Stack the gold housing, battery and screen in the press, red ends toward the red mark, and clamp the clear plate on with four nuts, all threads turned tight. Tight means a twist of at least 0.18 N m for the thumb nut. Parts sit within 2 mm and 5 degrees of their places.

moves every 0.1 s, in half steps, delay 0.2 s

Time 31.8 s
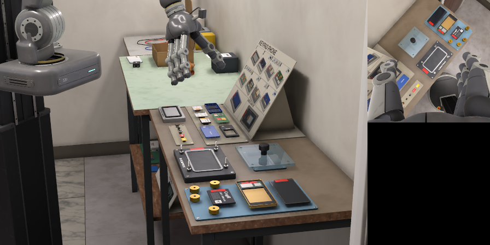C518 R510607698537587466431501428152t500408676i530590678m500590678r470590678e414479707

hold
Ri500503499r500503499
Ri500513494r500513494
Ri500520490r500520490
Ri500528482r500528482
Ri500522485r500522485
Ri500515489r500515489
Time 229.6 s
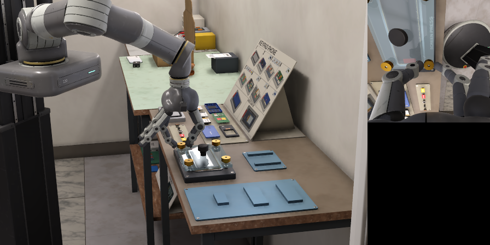C518 R494664697500600500400500495022t500476676i530621661m500522678r470621660e440554626

R500500500500542500500t500525489i500495504m500462480r500492506e503486505
R500498500500544500500i500497502
R500500500500544500500i500499500r500499500
R500500500500544500500e503484508
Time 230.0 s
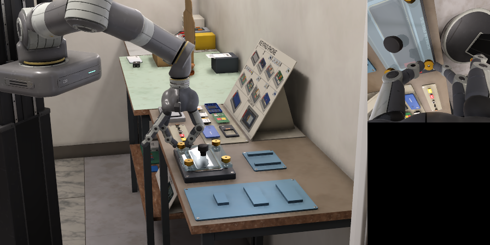C518 R494664697500600500402500518019t500478675i530609669m500520677r470609669e441551627

R500498500500544500500
R499498498500542500500
R500500500500542500500e502484506
R500500500500544500500
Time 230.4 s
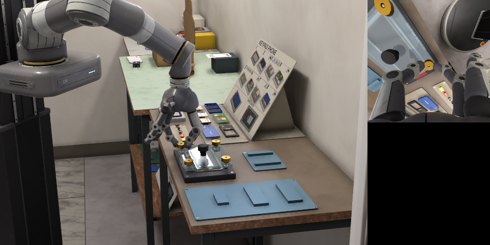C518 R494664697500600500413500550019t500478675i530603673m500520677r470603673e442547629

R499498498500544500500e503484508
R499500498500542500500
R500500500500526500500
R500498500500510500500
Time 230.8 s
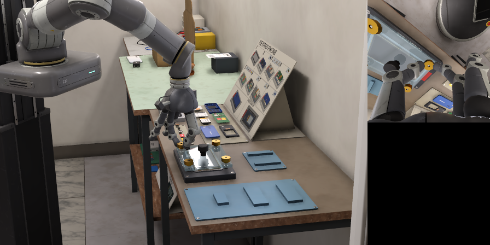C518 R494664697500600500434500575019t500478675i530603674m500520677r470603674e443543631

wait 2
Rt500513495i500503498m500480492r500503498
Rt500501500i500501500m500499500r500501500
Rt500498500m500501500
Rt500497500m500502500
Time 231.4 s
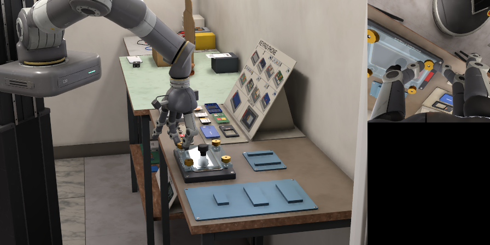C518 R494664697500600500442500582020t500478675i530602674m500521677r470602674e443542632

Rt500496500m500503500
Rt500492500i500506496m500508500r500506496
Rt500484500i500513491m500517500r500513491
Rt500485500
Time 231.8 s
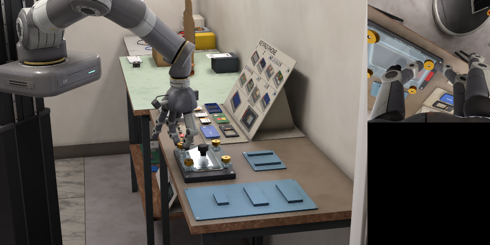C518 R494664697500600500443500582025t500475675i530603673m500523678r470603673e443542632

Ri500512491r500512491
Ri500510492r500510492
Ri500509493m500501500r500509493
hold
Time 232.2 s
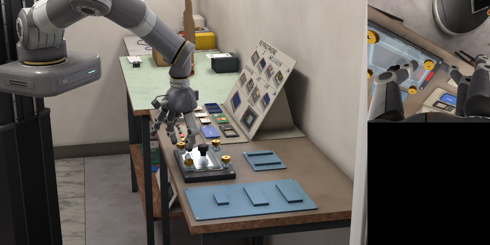C518 R494664697500600500443500582056t500460676i530615665m500539678r470615665e443542632

Ri500503497
Rr500502498
R500494500i500503497
R500484500i500504496r500503497
R500464500e486480500
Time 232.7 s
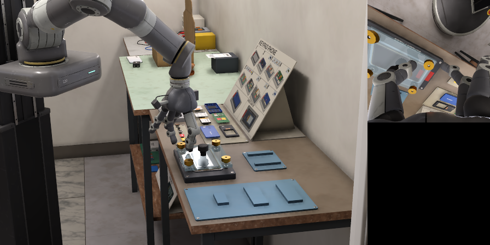C518 R494664697500600500443500582059t500458676i530622660m500540678r470622659e443542632

R500442500e474464501
R499426498501500497500e465450505
R497416499500500493500i500503497e454438507
R497416499499500491500e450440507
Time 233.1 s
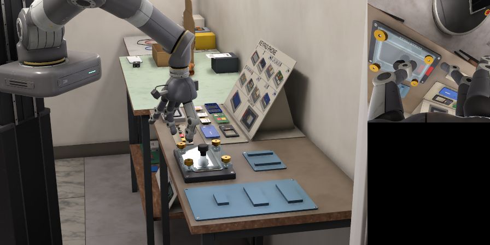C518 R494656697500600500443500582059t500458676i530622660m500540678r470622659e440537632

R498420501498500487500e447448507
R500434500499500488500e453460505
R500456500500500493500e469474504
R500478500499500496500i500503497e485486503
